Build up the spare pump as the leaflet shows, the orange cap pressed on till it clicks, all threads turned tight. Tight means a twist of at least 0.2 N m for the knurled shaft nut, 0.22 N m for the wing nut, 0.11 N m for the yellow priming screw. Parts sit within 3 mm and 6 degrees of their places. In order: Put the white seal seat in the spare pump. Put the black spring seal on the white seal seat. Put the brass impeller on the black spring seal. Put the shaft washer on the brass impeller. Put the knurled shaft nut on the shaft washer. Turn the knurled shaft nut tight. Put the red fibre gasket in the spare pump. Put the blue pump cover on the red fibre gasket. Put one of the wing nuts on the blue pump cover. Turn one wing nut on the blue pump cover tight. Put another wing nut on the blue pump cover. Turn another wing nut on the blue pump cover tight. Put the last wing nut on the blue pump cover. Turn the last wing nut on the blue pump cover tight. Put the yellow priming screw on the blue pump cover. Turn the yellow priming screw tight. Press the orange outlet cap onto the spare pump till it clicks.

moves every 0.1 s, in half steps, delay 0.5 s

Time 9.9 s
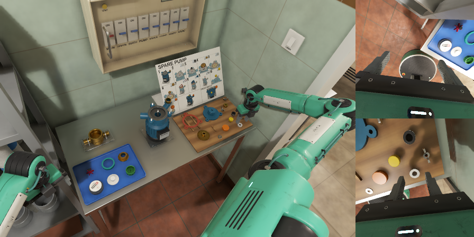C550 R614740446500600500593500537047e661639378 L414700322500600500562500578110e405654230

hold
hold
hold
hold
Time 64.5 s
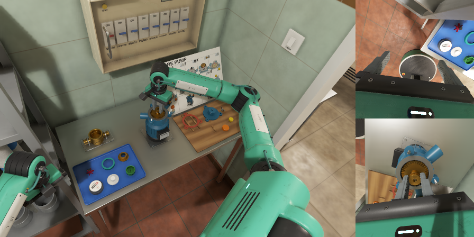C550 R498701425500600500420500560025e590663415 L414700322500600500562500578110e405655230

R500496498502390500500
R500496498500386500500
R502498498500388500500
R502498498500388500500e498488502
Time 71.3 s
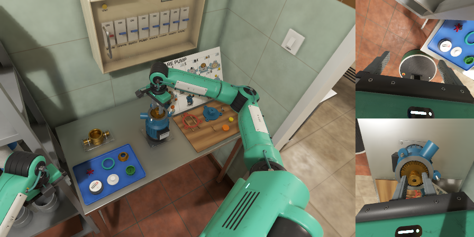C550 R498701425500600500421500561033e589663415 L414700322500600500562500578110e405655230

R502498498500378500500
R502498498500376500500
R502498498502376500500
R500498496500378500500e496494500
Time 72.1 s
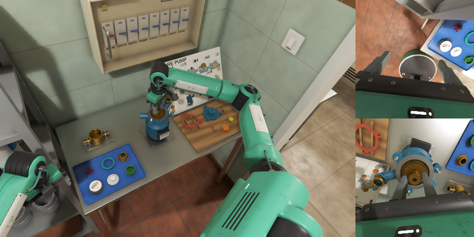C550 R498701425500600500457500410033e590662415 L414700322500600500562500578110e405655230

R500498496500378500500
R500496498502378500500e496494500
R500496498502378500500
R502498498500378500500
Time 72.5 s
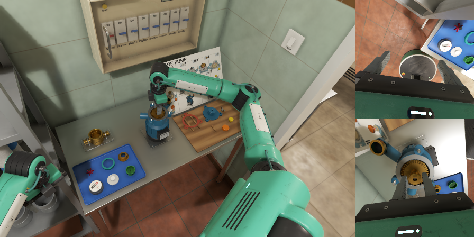C550 R498701425500600500544500410033e590661415 L414700322500600500562500578110e405655230

R502500496500378500500
R500498498500378500500
R500496498500386500500
R502496498500424500500
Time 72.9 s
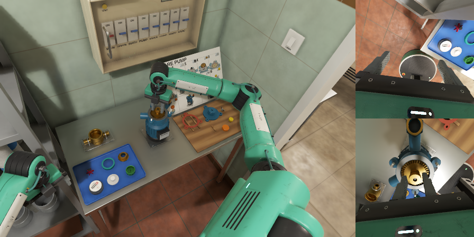C550 R498701425500600500598500478033e590660415 L414700322500600500562500578110e405655230

R502498498502474500467
R502498496500540500500
R500498498500592500500e494500501
R500498496500616500500
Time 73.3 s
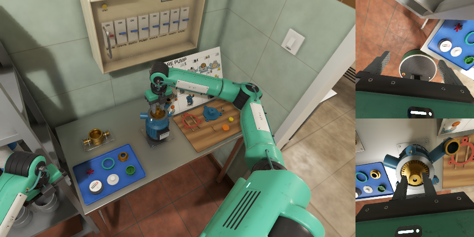C550 R498701425500600500578500563033e590660415 L414700322500600500562500578110e405655230

R500498496500622500500
R500498496500624500500
R500498496500624500500
R500498496500622500500e496500500
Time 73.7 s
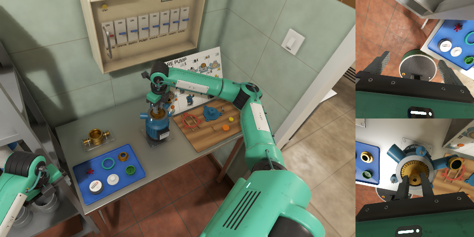C550 R498701425500600500563500578026e590660415 L414700322500600500562500578110e405655230

R500498496500622502500
R500498496498622502500
R500498496498622502500
R498498496500622500500
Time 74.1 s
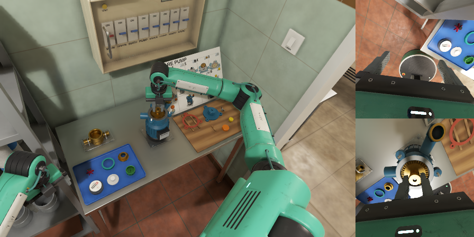C550 R498701425500600500600500501025e590660415 L414700322500600500562500578110e405655230

R498498498500622500500
R498498498500622500500
R498498498500624502500e496500500
R498498498500624502500
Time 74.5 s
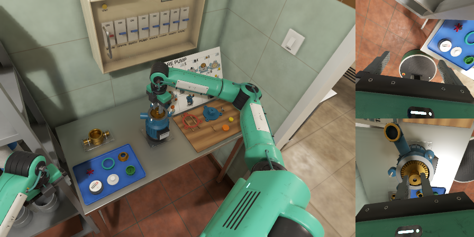C550 R499701425500600500564500423025e590660415 L414700322500600500562500578110e405655230

R498498498500622502500
R498498498500622500500
R498498498500622500500
R500498498500622502500
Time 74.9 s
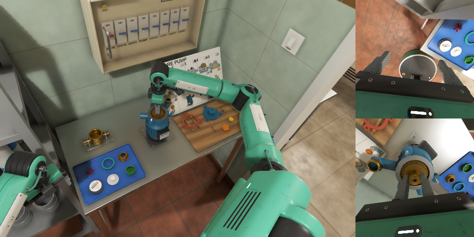C550 R499701425501600500480500402025e590662415 L414700322500600500562500578110e405655230

R500498500500622502500
R500498500500622500500
R500498498500624500500e494500501
R500498498500624500500
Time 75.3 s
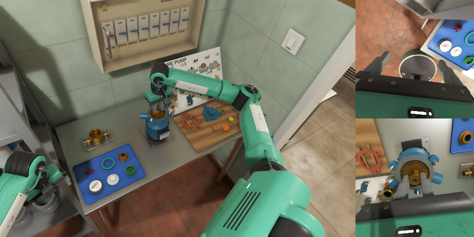C550 R499701425500600500411500455025e590662415 L414700322500600500562500578110e405655230

R500498498500616500500
R500498498500576500500
R500498498500534500500
hold
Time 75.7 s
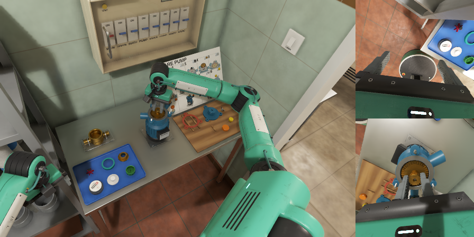C550 R498701425500600500409500541025e590664415 L414700322500600500562500578110e405655230

hold
hold
R502498498500500500510
R502498498500500500507
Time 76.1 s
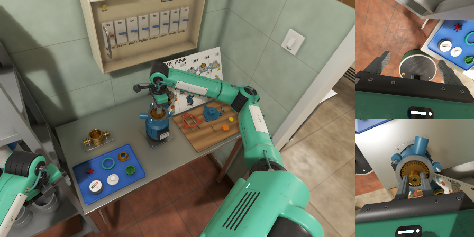C550 R498701425500600500463500593025e589664415 L414700322500600500562500578110e405655230

hold
hold
R500498498500474500500
R500498498500426500500
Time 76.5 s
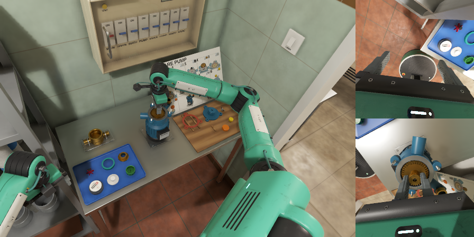C550 R498701425500600500467500594025e589664415 L414700322500600500562500578110e405655230

R500498498500390500500
R502498498500380500500
R502498498500378500500
R502496498502378502500
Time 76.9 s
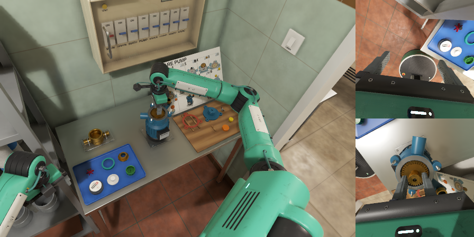C550 R498701425500600500465500594032e589664415 L414700322500600500562500578110e405655230

R500498498502378502500
R502498496500378500500e496492500
R500498496500376500500
R500496498502378500500
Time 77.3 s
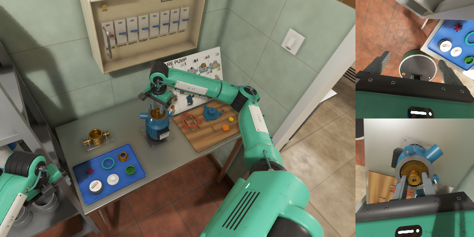C550 R498701425500600500410501543032e589664415 L414700322500600500562500578110e405655230

R502498498502378500500
R502498498500378500500
R502498498500378500500
R500496498500378500500
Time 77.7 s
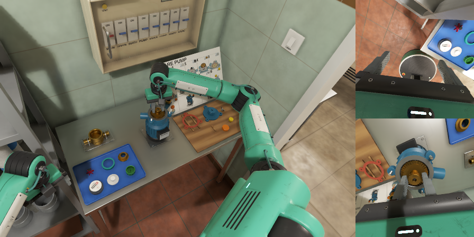C550 R498701425500600500410500456032e590663415 L414700322500600500562500578110e405655230

R500496498502378500500
R500498498502378500500
R502498498500378500500
R502498496500378500500e498490502
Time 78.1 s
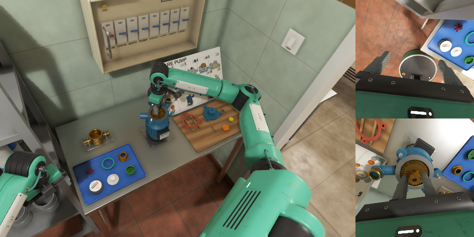C550 R498701425500600500478500402032e590662415 L414700322500600500562500578110e405655230

R502498498500376500500
R500496498500376500500
R500496498500378500500
R500498496500380500500
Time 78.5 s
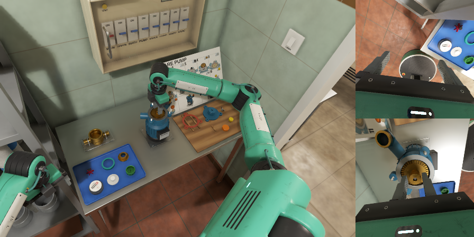C550 R498701425500600501563500422032e590661415 L414700322500600500562500578110e405655230

R502498498502378500500
R502498498502378500500
R502498498500402500500
R500498496500446500500
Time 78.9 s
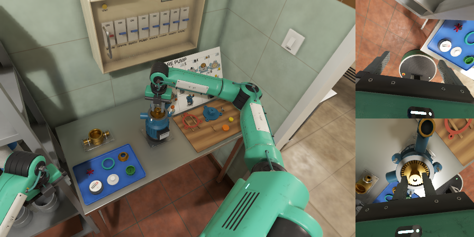C550 R498701425500600500600500501032e590660416 L414700322500600500562500578110e405655230

R500498498500508500467
R500498498500570500500
R502498496500608500500e494496501
R500498496500620500500
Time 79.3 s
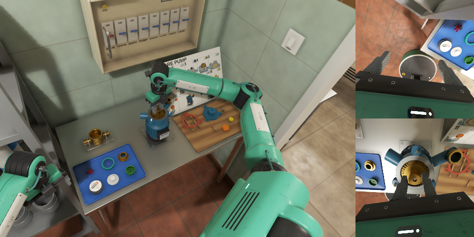C550 R498701425500600500563500577032e591659416 L414700322500600500562500578110e405655230

R500498496500622500500
R500498496500624500500
R500498496498624500500
R500498496498622500500
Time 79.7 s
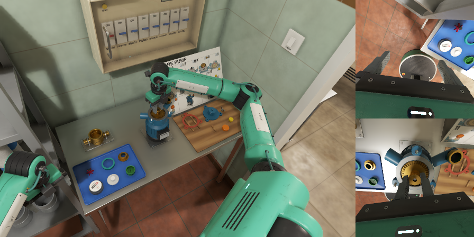C550 R498701425500600500577500564026e590660416 L414700322500600500562500578110e405655230

R500498496500622500500
R500498496500622500500
R498498496500622500500
R498498496500622502500e494498501
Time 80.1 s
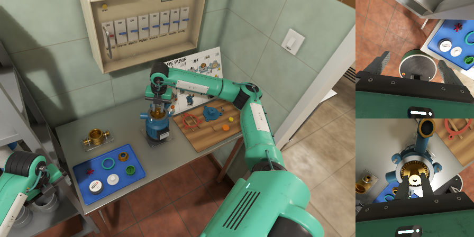C550 R498701425500600500598500479026e590660416 L414700322500600500562500578110e405655230

R498498498500624502500
R498498498500622502500
R498498498500622502500
R498498498500622502500
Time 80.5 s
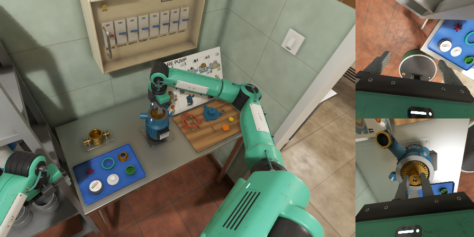C550 R499701425500600500545500411026e590661415 L414700322500600500562500578110e405655230

R498498498500622502500
R498498498500622502500
R498498500500622502500
R498498500500624502500
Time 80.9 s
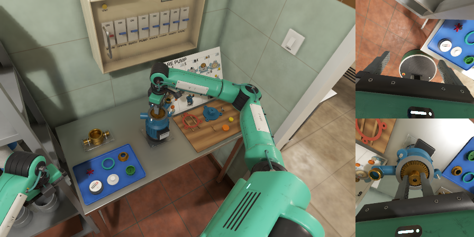C550 R499701425500600500459500409026e590661415 L414700322500600500562500578110e405655230

R500498498500624502500e496500500
R500498496500624500500
R500498496498624500500
R500498496498624500500
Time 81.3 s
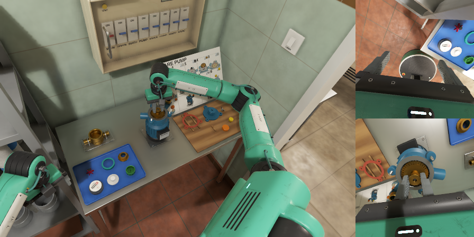C550 R498701425501600500403501475026e590663415 L414700322500600500562500578110e405655230

R500498498500600502500
R500498500500556500500
R502498500500522500500
hold
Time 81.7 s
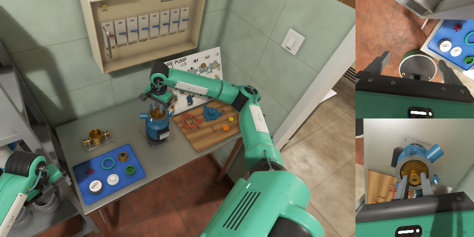C550 R498701425500600500420500560026e590663415 L414700322500600500562500578110e405655230

hold
R502498498500506500500
R502498498500512500500
R500498498502514500500
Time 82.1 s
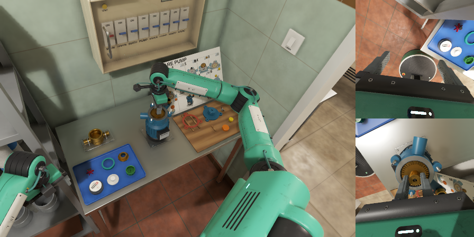C550 R498701425500600500465500594025e589664415 L414700322500600500562500578110e405655230

R500498498502512500500
R500498498500508500500
hold
hold
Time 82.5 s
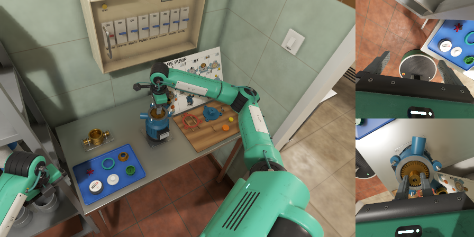C550 R498701425500600500469500595025e590664415 L414700322500600500562500578110e405655230

R502498498500502500512
hold
hold
hold
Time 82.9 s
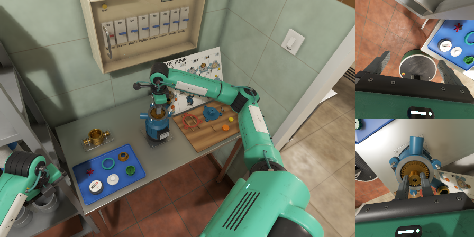C550 R498701425500600500474500597025e589664415 L414700322500600500562500578110e405655230

R504484500
R510464503
R534460513500484500540
R565476525500454500540
R589494539500432500540
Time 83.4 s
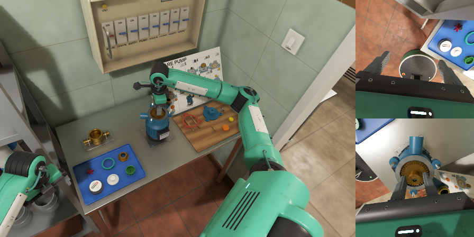C550 R498702425500600500475500597037e589664415 L414700322500600500562500578110e405655230

R599504544500422500540
R601510543500418500531
R599512544502416500500
R591526541502416500500
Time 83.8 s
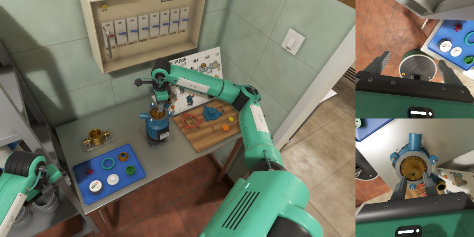C550 R501696426500600500471500596038e592662415 L414700322500600500562500578110e405655230

R576550532502414500500
R559576524500414500500
R544592519500416500500
R534598514502418500500
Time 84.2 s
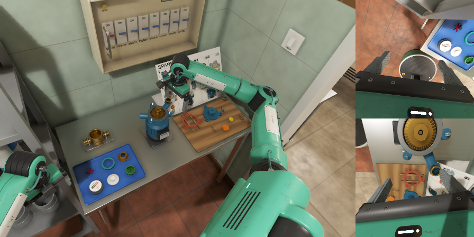C550 R521697436500600500426500567110e609660412 L414700322500600500562500578110e405655230

R527600511502420500500e510506495
R519590506502434500500
R510574503502458500500
R504552500502480500500
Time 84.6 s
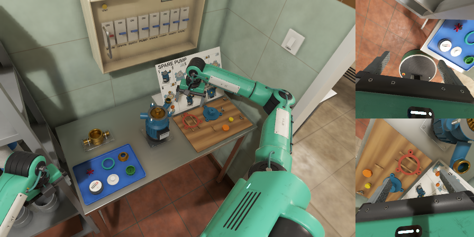C550 R537707444500600500401500510110e623659407 L414700322500600500562500578110e405655230

R502526498
hold
R500498496500500500500
hold
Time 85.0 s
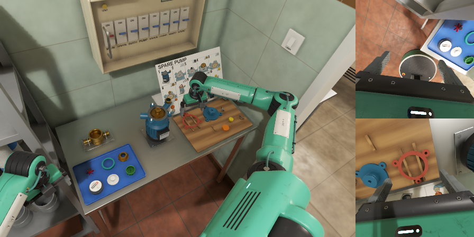C550 R543729447500600500410500456110e626661406 L414700322500600500562500578110e405655230

hold
R500514498
R502532498
R502540498
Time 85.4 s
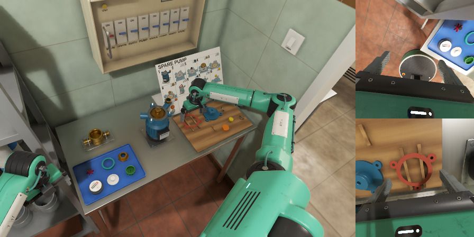C550 R544736447500600500414500448110e626662406 L414700322500600500562500578110e405655230

R502534500
R500520498
R500506498
hold
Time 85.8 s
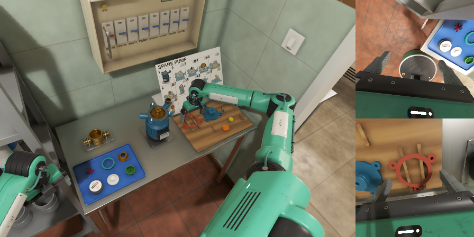C550 R544738447500600500415500448110e626663406 L414700322500600500562500578110e405655230

R502498498500500500483
hold
hold
hold
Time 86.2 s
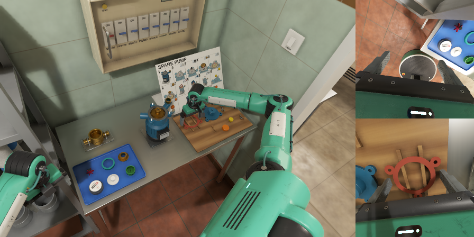C550 R544745447500600500415500448110e624665406 L414700322500600500562500578110e405655230

hold
hold
R500474496
R497448494
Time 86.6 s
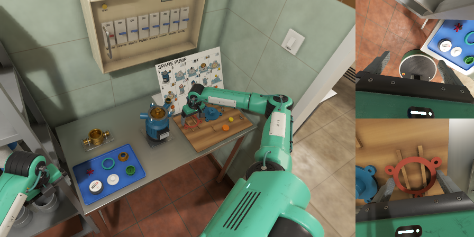C550 R544745447500600500415500448095e624665406 L414700322500600500562500578110e405655230

R491424493
R485412490
R478404486
R476400486
R476398486
R474398485
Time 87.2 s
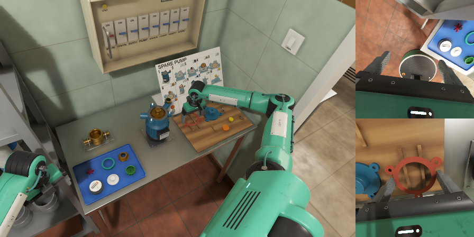C550 R543738447500600500415500448095e625663406 L414700322500600500562500578110e405655230

R466404480
R453412475
R434434467e438494525
R417456459
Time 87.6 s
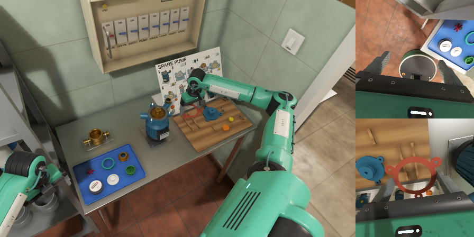C550 R539718445500600500415500448095e625660407 L414700322500600500562500578110e405655230

R409472453
R407482454
R407488454
R411494455
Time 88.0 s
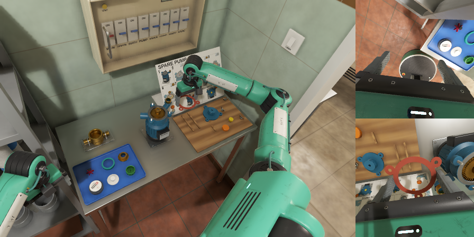C550 R531699441500600500415500448095e619659409 L414700322500600500562500578110e405655230

R432510465500498502500
R455526477
R481522488
R495510494
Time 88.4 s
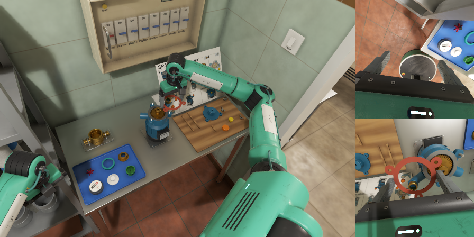C550 R511694431501600500415501448095e603659414 L414700322500600500562500578110e405655230

R502502498
hold
hold
R502506498500502500500
